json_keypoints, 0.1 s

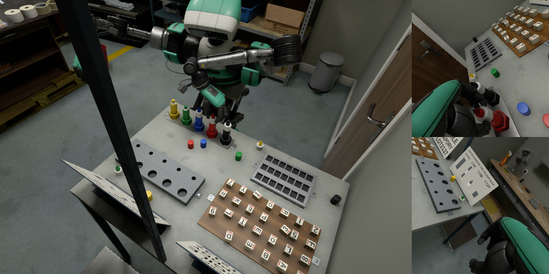R 549 -308 1062, 0 0 -100, 90 43 0, 17, tips 15 24 124, 15 69 125, 6 43 74, -10 40 66, -22 39 60. L 426 142 968, 1 0 -100, -2 -100 0, 24, tips 15 -26 125, 24 -65 126, 6 -66 126, -10 -40 66, -21 -39 60. Base. Camera 1084 399 1639, -61 -26 -75, -43 90 3
{"right": {"points": [548.7, -308.7, 1182.1, 532.2, -316.3, 1062.1, 565.5, -300.5, 1062.2], "thumb": [15.1, 24.5, 124.5], "index": [15.5, 69.2, 125.4], "middle": [6.1, 43.5, 74.3], "ring": [-10.2, 40.1, 65.8], "little": [-21.7, 38.7, 59.7]}, "left": {"points": [425.6, 142.8, 1088.2, 425.8, 120.4, 968.3, 426.7, 164.6, 968.2], "thumb": [14.8, -26.3, 124.5], "index": [24.0, -65.3, 125.6], "middle": [6.3, -65.6, 125.6], "ring": [-9.9, -40.2, 65.6], "little": [-21.2, -38.9, 59.8]}, "base": [0.0, 0.0, 0.000]}

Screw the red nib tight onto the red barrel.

{"right": {"points": [548.6, -308.5, 1182.2, 532.1, -316.1, 1062.2, 565.5, -300.3, 1062.3], "thumb": [15.2, 24.2, 124.5], "index": [15.4, 69.0, 125.3], "middle": [6.4, 43.6, 74.6], "ring": [-10.3, 40.3, 65.4], "little": [-21.4, 38.7, 59.7]}, "left": {"points": [425.0, 142.7, 1087.9, 423.6, 129.0, 967.9, 427.4, 155.6, 967.8], "thumb": [16.8, -42.3, 119.5], "index": [23.0, -57.3, 122.6], "middle": [6.3, -59.6, 122.6], "ring": [-9.9, -40.2, 62.7], "little": [-21.2, -38.8, 57.8]}, "base": [0.2, 0.2, 0.000]}
